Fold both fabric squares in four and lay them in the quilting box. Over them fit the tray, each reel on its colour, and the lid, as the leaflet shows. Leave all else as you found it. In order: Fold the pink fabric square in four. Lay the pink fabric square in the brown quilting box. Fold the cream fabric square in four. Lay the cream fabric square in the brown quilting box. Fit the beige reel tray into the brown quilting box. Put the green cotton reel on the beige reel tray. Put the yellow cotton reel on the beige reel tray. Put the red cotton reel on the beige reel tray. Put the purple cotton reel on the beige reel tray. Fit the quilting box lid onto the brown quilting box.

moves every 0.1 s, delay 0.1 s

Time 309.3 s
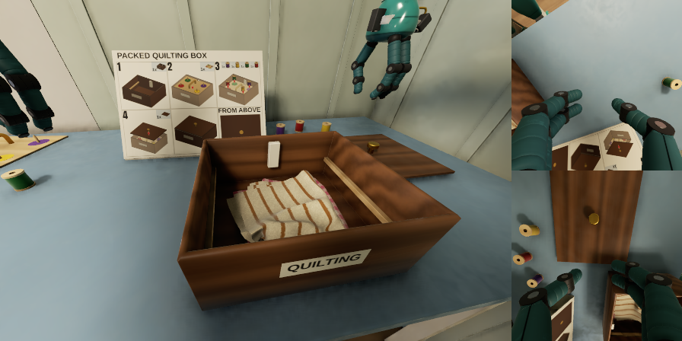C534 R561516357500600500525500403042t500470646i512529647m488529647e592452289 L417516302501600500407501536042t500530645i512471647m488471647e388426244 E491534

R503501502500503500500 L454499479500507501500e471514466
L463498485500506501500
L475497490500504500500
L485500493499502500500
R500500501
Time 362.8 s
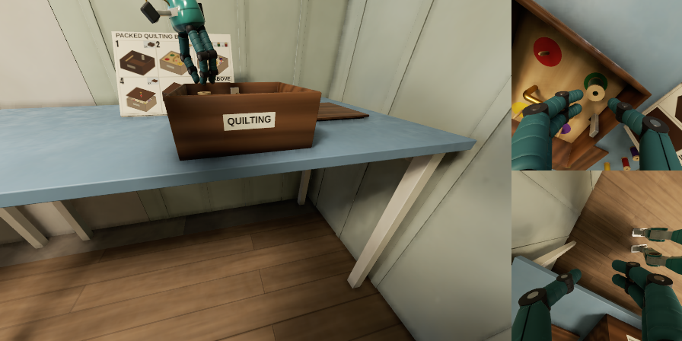C531 R593491291500600501432500427044t500469646i512530647m488530647e607438217 L464503369510599509430500572039t500527646i512471646m488469647e404425316 E543532

R536500458499513500500 L525492478501522499500m500502500
R536500457500512500500e510497455 L528496476501524498500
R536500458500511500500 L528496476500525498500
R531499464499510500500 L529497475500525498500
R524500473499508500500 L528498475500524498500e500553526
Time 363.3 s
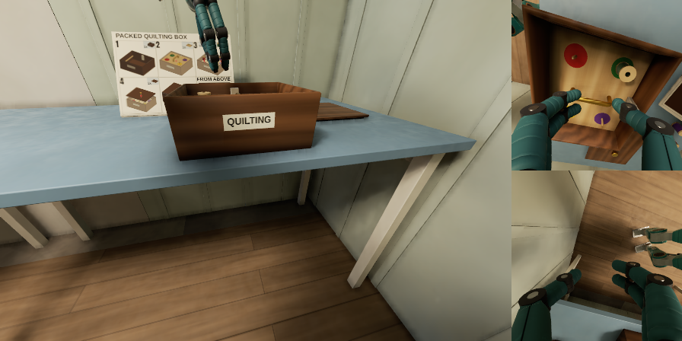C531 R613491269500600501417501444044t500469646i512530647m488530647e614437193 L477497357515599506463500593044t500531646i512470647m488470647e403429318 E543532

R515500482500506500500 L528497476500524497500e507560528
R509500489 L530496476500525498500e517552527
R505500495499501500500 L529497475500525498500e525541524
L530496475500525498500e528530520
L529497475499525498500e532525518
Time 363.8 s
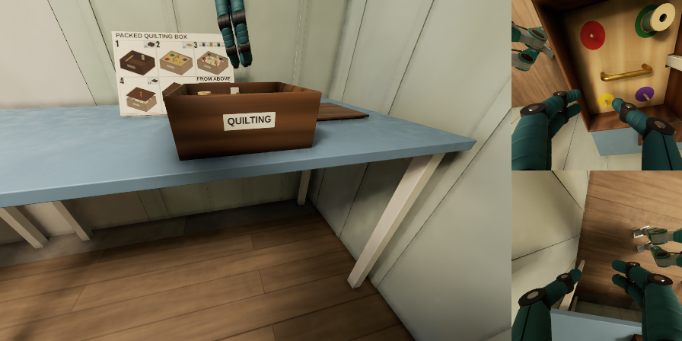C531 R621491259500600500412500452044t500469646i512530647m488530647e615438184 L492495344520598499508500600044t500531646i512470647m488470647e409455332 E543532

L529496475499525498500e536524517
L529496476499524498500e536520514
L529497476499524499500e538514512
L529496476499524498500e536504509
L527498476498524498500e534502508
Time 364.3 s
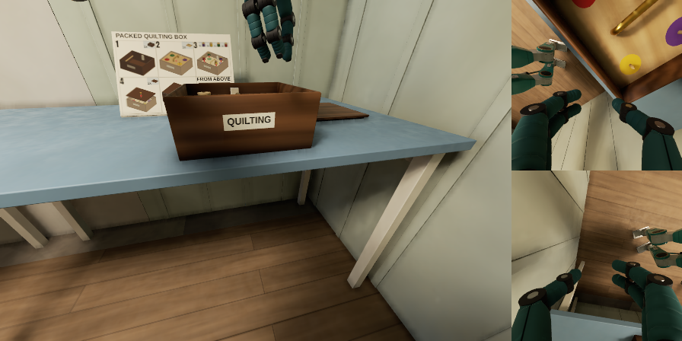C531 R621491259500600500412500452044t500469646i512530647m488530647e615438184 L508493331520597488551500586044t500531646i512470647m488470647e428467340 E543532

L523496479499521498500e529497505
L518498483499516499500e524495503
L513497489499510499500e515494502
L507501494499506500500
L503499498500503499500
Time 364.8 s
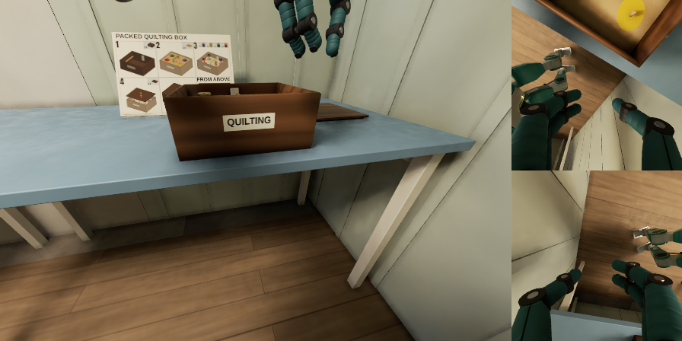C531 R621491259500600500412500452044t500469646i512530647m488530647e615438185 L519492321516597480577500564044t500531646i512470647m488470647e442465343 E543532

L501499499
hold
L500500500
hold
B501500504
B504500512
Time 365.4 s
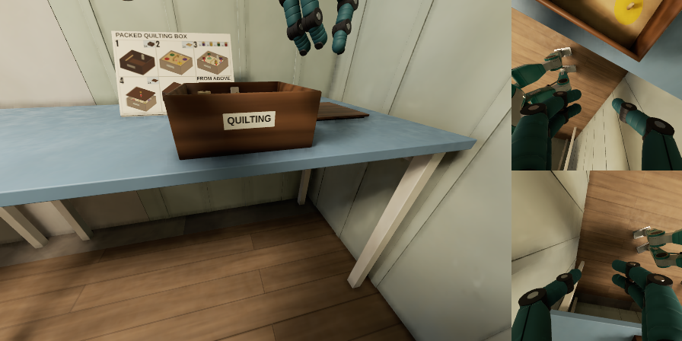C531 R621490259500600500412500452044t500469646i512530647m488530647e615438185 L520491320516596479579500562044t500531646i512470647m488470647e443465343 E543532

R500500500 B507499521
B509499529
B512499536
B515499544
B517498551
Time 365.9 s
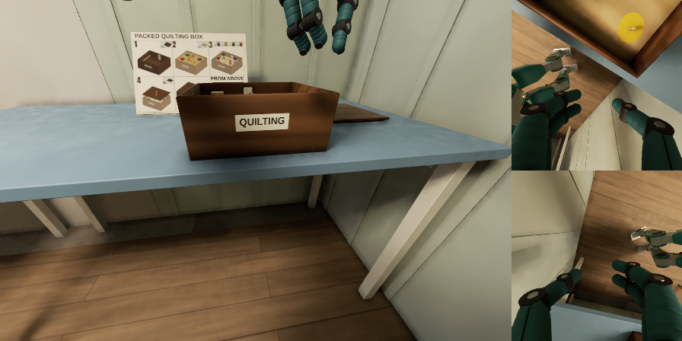C531 R621490259500600500412500452044t500469646i512530647m488530647e615438185 L520491320517596480579500562044t500531646i512470647m488470647e443465344 E543532

B519498558
B520499564
B522499569
B524499574
B525499577
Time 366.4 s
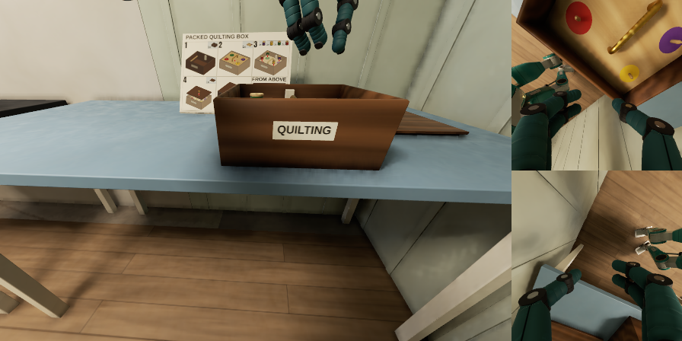C531 R621490259500600500412500452044t500469646i512530647m488530647e615438185 L520491320517596480579499562044t500531646i512470647m488470647e443465344 E543532

B526499579
B526498581
B527498584
B527499584
B527499583
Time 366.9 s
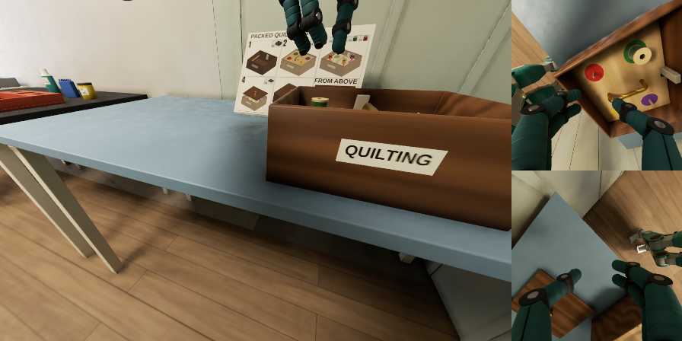C531 R621490259500600500412500452044t500469646i512530647m488530647e615438185 L520491320517596479579499562044t500531646i512470647m488470647e443465343 E543532

B526499581
B525499579
B525498576
B523498572
B522499567
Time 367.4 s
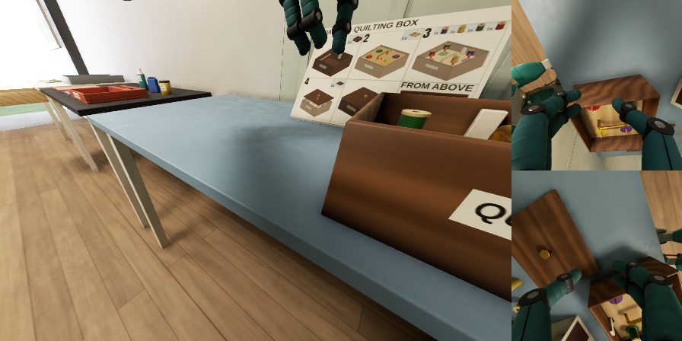C531 R621490259500600499412500452044t500469646i512530647m488530647e615438185 L520491320517596479579499562044t500531646i512470647m488470647e443465343 E543532

B520499561
B518499555
B515499549
B513498541
B511498533
